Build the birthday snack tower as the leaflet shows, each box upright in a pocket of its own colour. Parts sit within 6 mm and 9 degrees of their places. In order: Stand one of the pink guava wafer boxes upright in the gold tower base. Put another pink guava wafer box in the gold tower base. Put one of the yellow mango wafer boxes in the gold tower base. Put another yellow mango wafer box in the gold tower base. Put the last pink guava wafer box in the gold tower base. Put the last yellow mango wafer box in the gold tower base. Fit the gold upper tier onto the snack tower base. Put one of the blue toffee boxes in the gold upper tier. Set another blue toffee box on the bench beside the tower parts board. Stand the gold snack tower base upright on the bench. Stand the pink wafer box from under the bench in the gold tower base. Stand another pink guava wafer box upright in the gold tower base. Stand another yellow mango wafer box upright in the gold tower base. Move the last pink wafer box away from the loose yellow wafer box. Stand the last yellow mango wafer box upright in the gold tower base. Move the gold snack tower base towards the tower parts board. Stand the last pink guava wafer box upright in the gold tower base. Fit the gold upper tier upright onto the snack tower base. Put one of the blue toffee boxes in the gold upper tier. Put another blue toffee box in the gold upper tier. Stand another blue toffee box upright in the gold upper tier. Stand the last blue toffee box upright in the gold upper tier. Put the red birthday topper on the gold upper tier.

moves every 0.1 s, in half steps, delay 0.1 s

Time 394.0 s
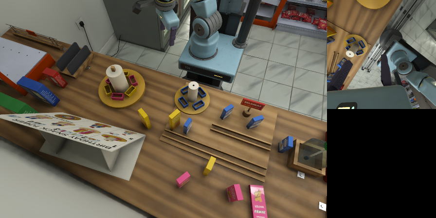C561 R489618400489599505461491592072e510563477

hold
R503502492
R507504479500498500500
R513508458497492504500
R518516442495486507491
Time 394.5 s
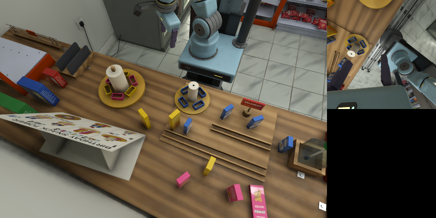C561 R490618397488599505460491591072e510562475

R523520433494478510500
R524520432490472512500e518490455
R527520433488468512500
R529520432487466511500
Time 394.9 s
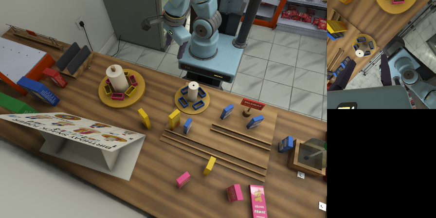C561 R495623382481598497445492583063e514560465

R529520432487466509500
R530520434487468509500
R531518436485468510500
R532520435484466508500
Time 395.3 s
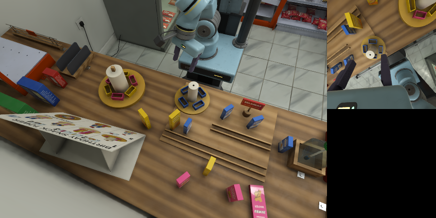C561 R501627368476595483427494568063e516559457

R535520436486466507500
R536518433485464505500
R537518435485466505500
R534518438484466504500
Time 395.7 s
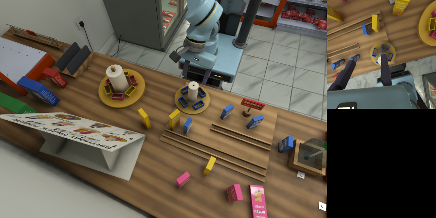C561 R508631354478591466412496548063e514560450

R538518437484466504500
R538518437483466502500
R541518435483466502500
R539518438485466501500
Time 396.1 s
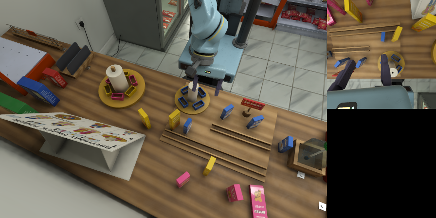C561 R517635340486586451403498525063e508563441

R542520432487470500500
R549524422488474499500
R557528416492482497500
R554530415
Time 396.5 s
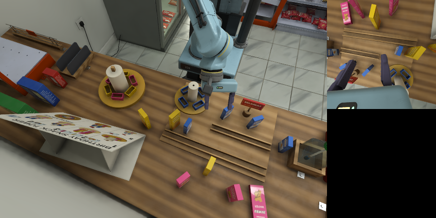C561 R527640324497582442400499505063e502568428

R554530415500500500500
R555530412e518548402
R551530414502502499500
R548532412
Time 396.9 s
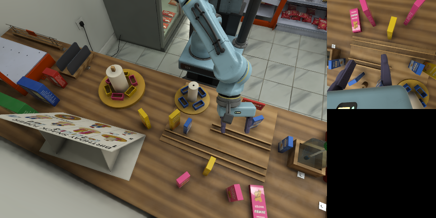C561 R538647306498582442400500504063e504577407

R551532410500502500500
R548532412498504501500
R546534408496504500500
R541536406493504499500
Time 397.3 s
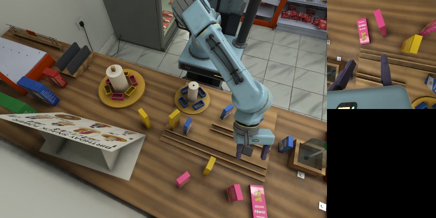C561 R549654286496582443400500506063e512589388

R536538406491504500500
R533540405492502502500
R525544407492502502500
R516546411494502501500
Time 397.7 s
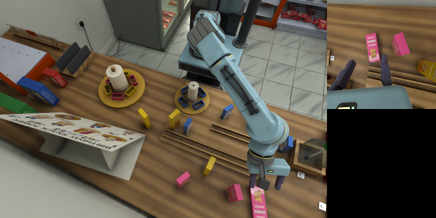C561 R557662266495579439400500508063e524605372

R507542429494502501500
R503538452
R497528470
R496522484
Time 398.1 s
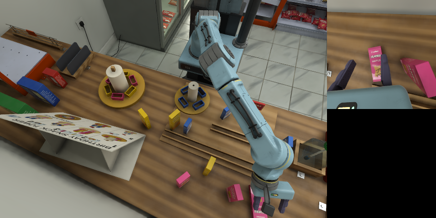C561 R559670253494577436400500509063e534622363

R497510495
R499504498
hold
hold
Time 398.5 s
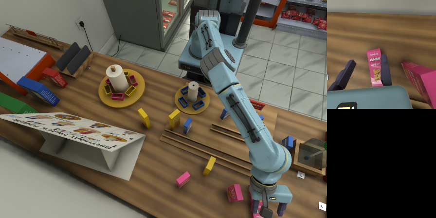C561 R559672251494577436400500509063e536626361

hold
R501512502
R503524501
R503536501501500502500e495518494
R504542500
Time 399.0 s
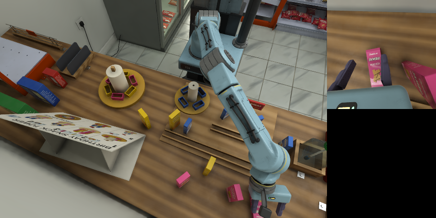C561 R559675252494577436400500509063e535627361

R503544501
R504540500
R504530500
R504522500
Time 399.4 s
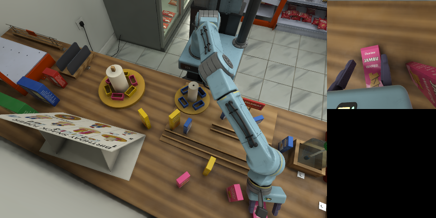C561 R560684252493577436400499509063e535631360

R503512501
R503504501
hold
hold
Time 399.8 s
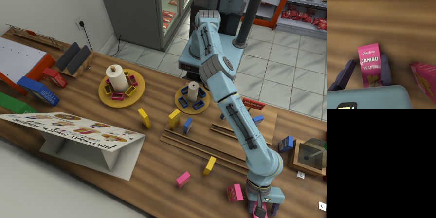C561 R561687252493577436400499509063e535632360

R500500500502500499460
R500500500502500499460
R500500500500500500460
R500500500500500500460
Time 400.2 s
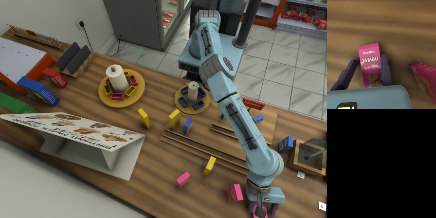C561 R561687252493577437400499509053e535632359

R499500498500500500490
R499500498500500500490
R500500500500500500490
hold
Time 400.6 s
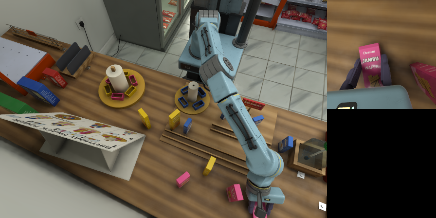C561 R561687252493577437400499509043e536633359

hold
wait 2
R500486500
R501468502
R501452506
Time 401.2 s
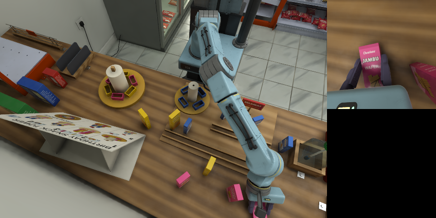C561 R561686252493577437400499509043e536632360

R498446514500502500500
R495444538500510500500
R492446564502518499500e473414536
R485452574502526499500
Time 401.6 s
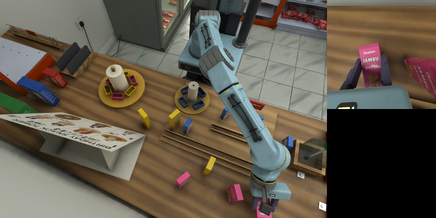C561 R560675256491577437401499512043e534622363

R481462574502532499500
R478468569503536501500
R478472564503538501500
R478478560502538499500
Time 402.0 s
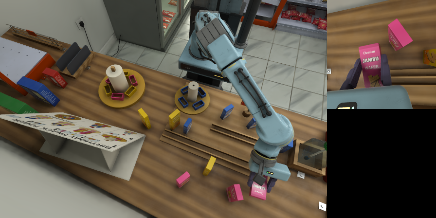C561 R556665272478577440406499534043e531604372

R475480562502538499500
R472480561502538499500
R472482561500538500500
R472484561500538500500e504468525
